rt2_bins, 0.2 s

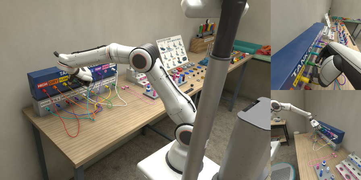R 801 152 164, 51 6 -86, 12 -99 0, 5, tips 25 48 155, 25 86 157, 9 62 104, -14 56 91, -30 55 84. Base. Camera -294 652 746, 66 -60 -46, -65 -76 6

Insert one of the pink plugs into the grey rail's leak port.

0 116 125 136 128 128 128 246 128 128 128 128 128 128 128 128 129 128 129 129 128 128 128 128 128 128
